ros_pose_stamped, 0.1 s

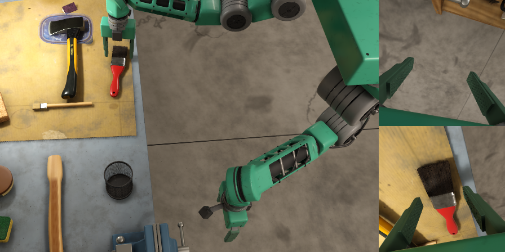R 502 -280 916, 2 17 -98, -99 16 0, 76. L 247 370 973, 0 0 -100, 0 -100 0, 104. Camera 521 725 2105, -16 -50 -85, -98 14 11
right_pose: {position: {x: 0.5019, y: -0.2802, z: 0.9155}, orientation: {x: -0.646, y: 0.759, z: 0.058, w: 0.065}}
right_gripper: {position: 0.0760}
left_pose: {position: {x: 0.2471, y: 0.3701, z: 0.9729}, orientation: {x: -1.000, y: 0.000, z: 0.000, w: 0.000}}
left_gripper: {position: 0.1040}

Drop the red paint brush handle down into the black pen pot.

right_pose: {position: {x: 0.5027, y: -0.2777, z: 0.9015}, orientation: {x: -0.646, y: 0.759, z: 0.057, w: 0.066}}
left_pose: {position: {x: 0.2472, y: 0.3700, z: 0.9730}, orientation: {x: -1.000, y: 0.000, z: 0.000, w: 0.000}}
